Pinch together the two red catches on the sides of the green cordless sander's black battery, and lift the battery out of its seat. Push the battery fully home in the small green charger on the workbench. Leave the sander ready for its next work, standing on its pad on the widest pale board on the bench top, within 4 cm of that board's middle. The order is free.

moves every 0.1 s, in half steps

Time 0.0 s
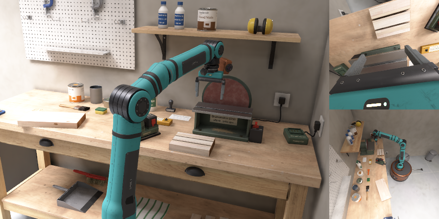C520 R556613607500600500405500533110

R499498498500500500482
R487500499500502500500
R467506504500506500500
R435512512500510500500
R407518518500516500500
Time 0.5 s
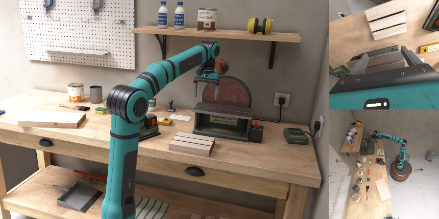C520 R551614607500600500406500535092

R385522521500520500500
R372524523500522500500
R367526525500522500500
R367526525501522502500
R367528525503522501500
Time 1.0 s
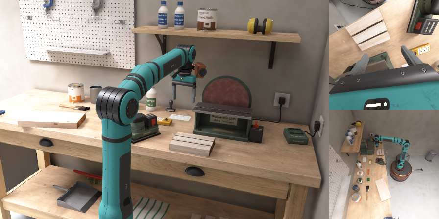C520 R522621613500600499414501551092

R367528525503522501500
R367528525501522502500
R367526525501524502500
R369528526501524502500
R369528526501524502500
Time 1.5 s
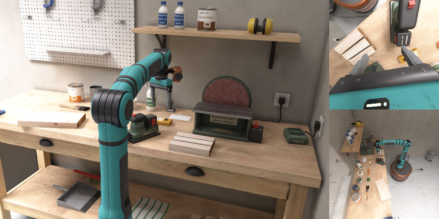C520 R494627619501600500424501565092

R373532525501522502500
R381538523501520502500
R403542518501516502500
R435544512501510502500
R468532506501506502500
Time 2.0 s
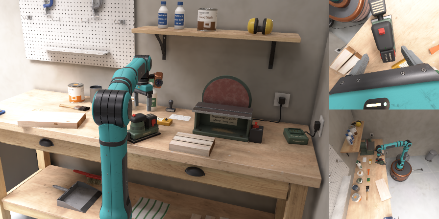C520 R473636624501600500432501574092

R487518501
hold
hold
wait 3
R502496495
hold
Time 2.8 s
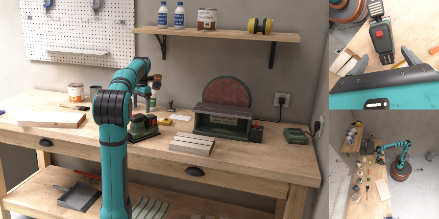C520 R472637624500600500433500574092

R502496495
hold
hold
R501512497
R501528497
R503548497
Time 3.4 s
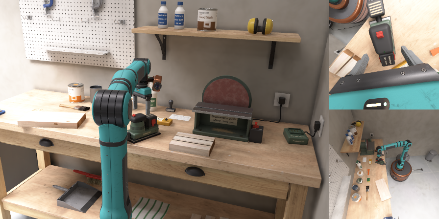C520 R472640623500600500433500574092

R504558498
R504554498
R501542497
R501522497
hold
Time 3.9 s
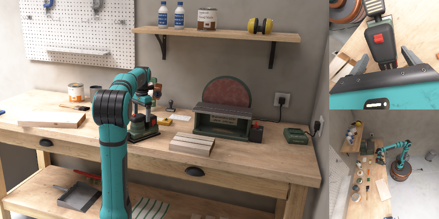C520 R472650623500600500433500574092

hold
R501498497500500500460
R501498497500500500460
R501498497500500500460
R501498497500500500460
R499498498500500500490
R499498498500500500490
R499498498500500500490
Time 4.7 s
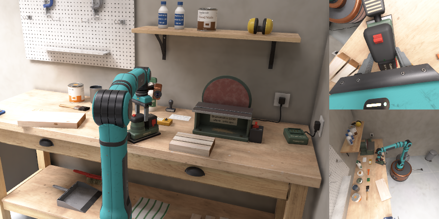C520 R472650623500600500433500574060

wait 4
R501480497
R499456498
R490422502500502500500
R474400505502504499500
R440404518502510499500
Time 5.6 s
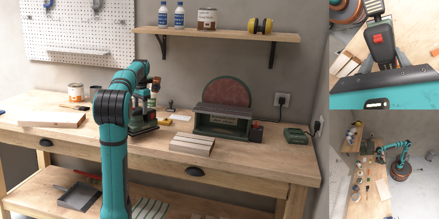C520 R470639624500600499434501575060

R409430528502516499500
R385460537501520502500
R375482539501522502500
R373490540501522502500
R372492538500522500500
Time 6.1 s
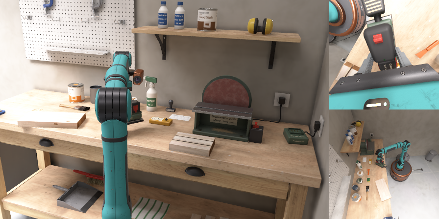C520 R446633632500600500446500584060

R373494540500522500500
R373492540500522500500
R371492541501520502500
R372492538501520502500
R372492538501522502500
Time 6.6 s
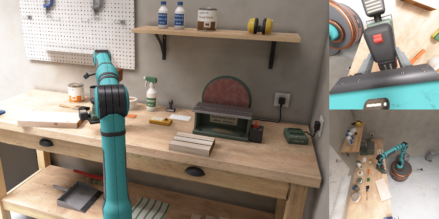C520 R418633641500600500460500592060

R372492538500522500500
R373492540500522500500
R371494541500522500500
R373494540501522502500
R372492538501522502500
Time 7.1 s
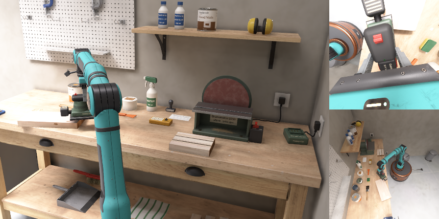C520 R391633650500600500477500597060

R372492538501520502500
R372492538500522500500
R373492540500522500500
R373492540500522500500
R373494540501522502500
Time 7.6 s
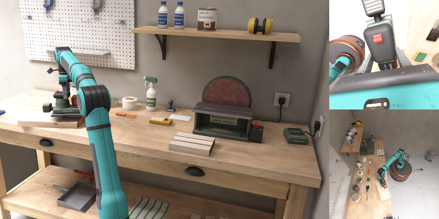C520 R364633659501600500493500600060

R375496539501520502500
R388504533501518502500
R407512527500516500500
R438524517
R465530509500506500500
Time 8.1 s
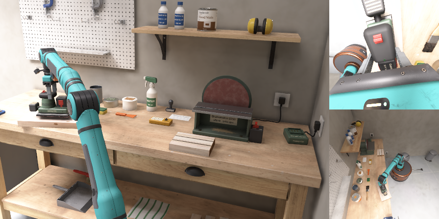C520 R344636665500600500505500600060

R486528502
R497520499
R501508497
hold
hold
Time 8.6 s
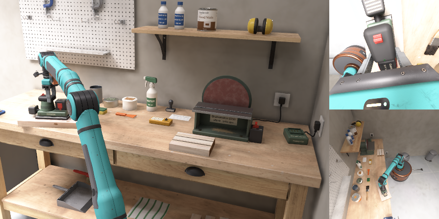C520 R342641666500600500506500600060

hold
R501492497
R501492497500500500500
hold
hold
R501490497
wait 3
R503496497500500500524
hold
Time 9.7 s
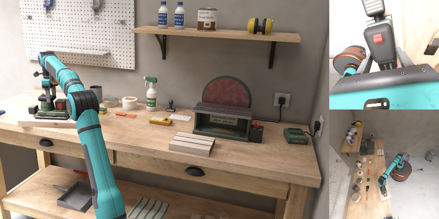C520 R342640666500600500506500600077

hold
hold
R502502499
R512504497499500494500
R523508496499500487500
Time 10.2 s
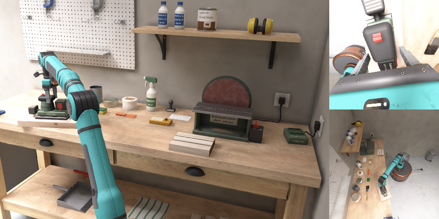C520 R343641666502600500506500600084

R539510493499500478500
R552510494500500471500
R560510493500500465500
R561510494498500461500
R549518496498500461500
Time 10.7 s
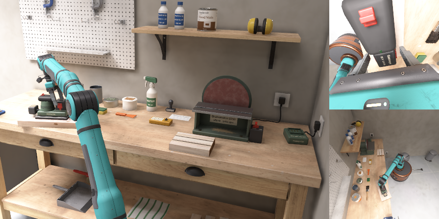C520 R353644665524597499505500600084

R533524496498500466500
R520524495499500474500
R509518496499500483500
R505508498500500489500
hold
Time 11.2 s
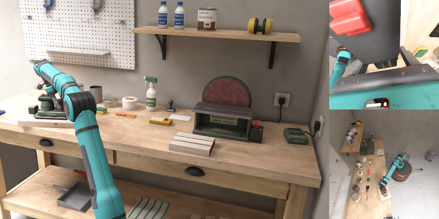C520 R357648665538592498505500600084

hold
hold
R501496497500500500460
R501496497500500500460
R501496497500500500460
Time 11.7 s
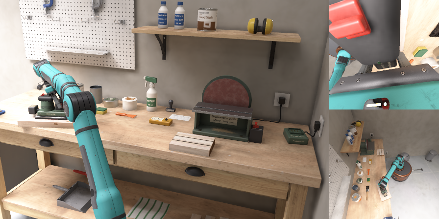C520 R357648665539592498505500600058

R501496497500500500490
R501496497500500500490
R501496497500500500490
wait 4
R503494497501500506500
R503492497500500511500
R505488496501500517500
R507486497501500522500
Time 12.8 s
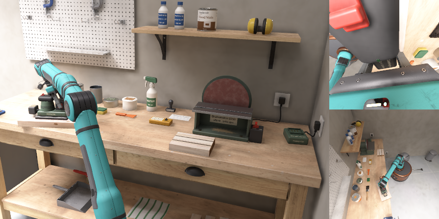C520 R357648665535594498505500600057

R507484497502500528500
R509484496502500528500
R507480497503500527500
R507478497502500523500
R505466498
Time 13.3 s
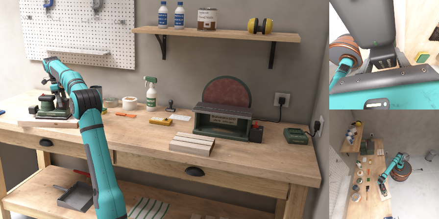C520 R358646665517599499505500600057

R505466498500500504500
R503464497500500491500
R503470497499500483500
R501480497500500485500
hold
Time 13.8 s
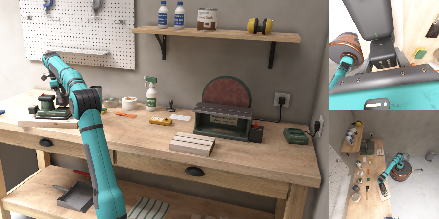C520 R359640665521598499505500600057

R504494498
hold
hold
R506478495
R519460494
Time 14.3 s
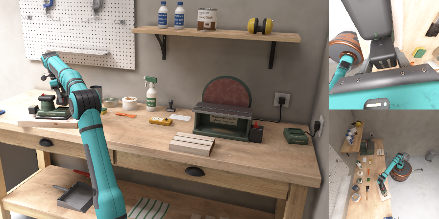C520 R359640665522598499505500600057

R555450486
R593454478499502498500
R623466471
R635474468501502497500
R637482469
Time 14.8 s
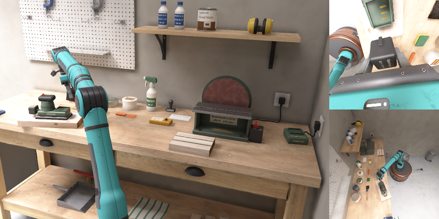C520 R378632661522597498506500600057

R639486468500502496500
R639486468
R641488467500502496500
R641486467500502496500
R641488467500502496500
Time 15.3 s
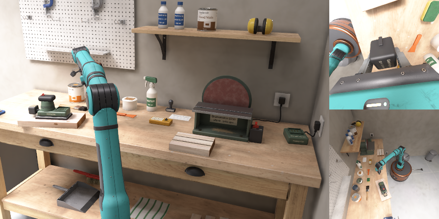C520 R407630655524597498507500600057

R640488470500502496500
R640488470
R640486470500502496500
R639486468
R639488468500502496500
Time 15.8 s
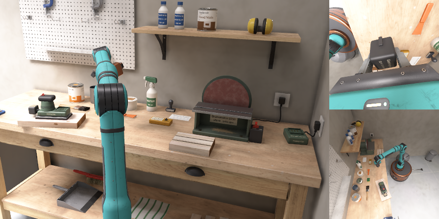C520 R437629649526596498509500600057

R641488467500502496500
R642488469
R642488469500500496500
R640488470500500496500
R641486467499502494500
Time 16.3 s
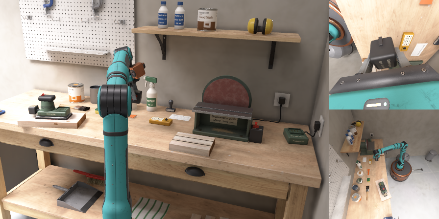C520 R467627642528596497509500600057

R641488467
R642488469500502496500
R642488469500502496500
R642488469
R640488470499502494500
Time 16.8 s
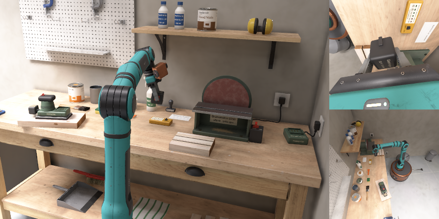C520 R497625636530595497511500599057

R642488469
R642488469
R642488469500502496500
R640488470500502496500
R640488470
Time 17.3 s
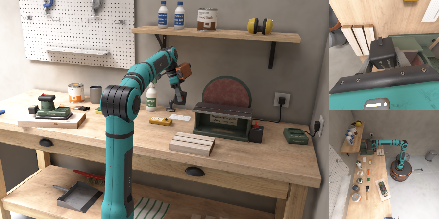C520 R526624630532595496512500599057

R640488470500502496500
R642488469499502494500
R642488469
R642488469
R641490472500502496500
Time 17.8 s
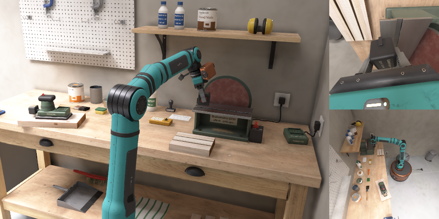C520 R556622623534594496513500599057

R641490472
R641492472499502494500
R642494473
R642496475
R641498478498502496500
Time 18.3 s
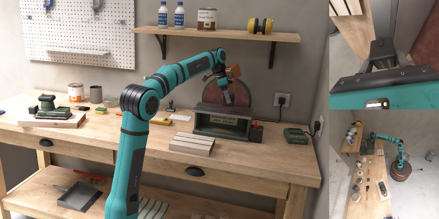C520 R586621618536593495514500599057

R642500480
R642504484500502496500
R641510487
R641514491
R638522499
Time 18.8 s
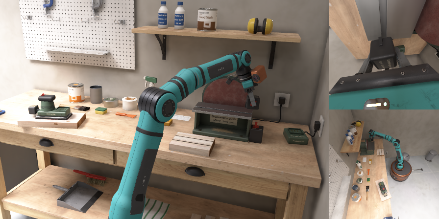C520 R616623614537593495515500599057

R637530506
R635536512
R633540512
R632540515
R630542516
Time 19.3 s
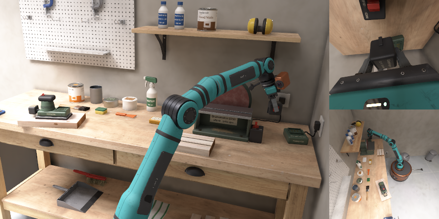C520 R646631616537593495515500599057

R629544519
R625548520
R616554524
R604558530
R579552528
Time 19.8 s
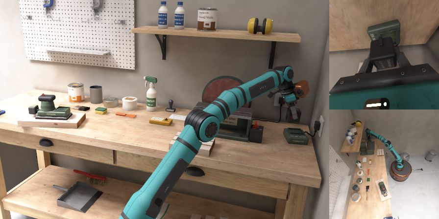C520 R672642622537593495515500599057

R552540523
R524520513
R507504506499500498500
hold
hold
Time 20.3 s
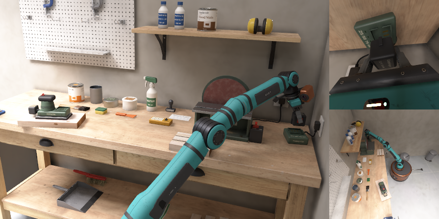C520 R679648625538592494515500599057

hold
hold
R495496498
R493496499
R491496500
hold
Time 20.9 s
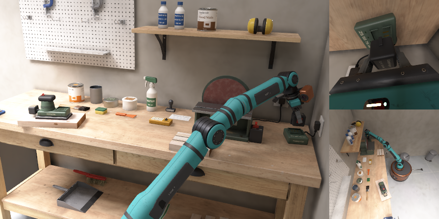C520 R679648625538592494515500599057

hold
hold
R497508497
R496522500501502497500
R496532500
R496532500
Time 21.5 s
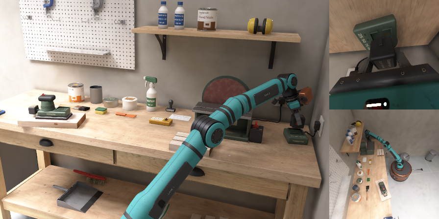C520 R679652625539592494516500599057

R496526500500500500500
R497520497
R497512499
R497508497
hold
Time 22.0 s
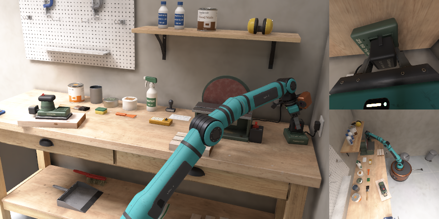C520 R679657625538592494516500599057

hold
R497500499
hold
hold
R497504499
R497510499
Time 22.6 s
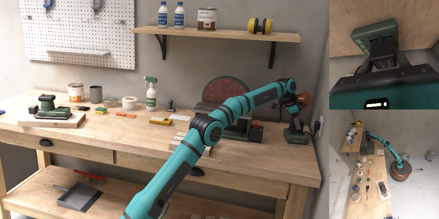C520 R678657625539592494516500599057

R497514499
R499518498
R499520498
R501522497
hold
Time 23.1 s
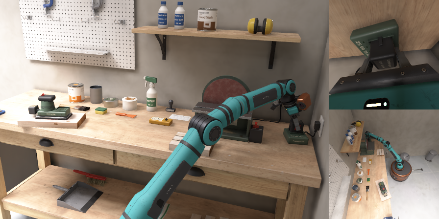C520 R678659625539592494516500599057

hold
R499508498
R499502498
R497498499
R497496499
